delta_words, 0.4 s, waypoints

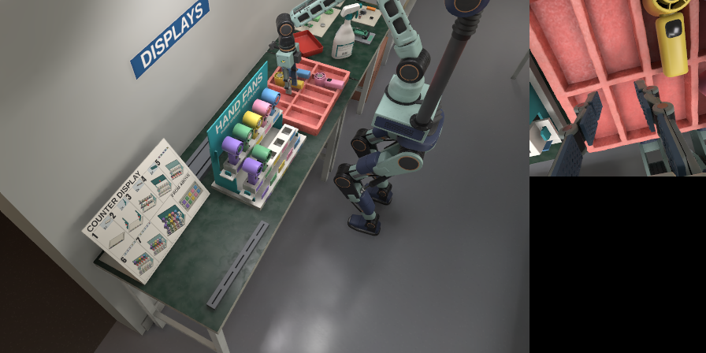R 111 1141 1307, 13 99 -6, 45 -1 89, 48. Base. Camera 1266, 0 81 59, 100 0 0

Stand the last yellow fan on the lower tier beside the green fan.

R left 13 down 11 away 110 tipnear 8 tipright 16 B500500500
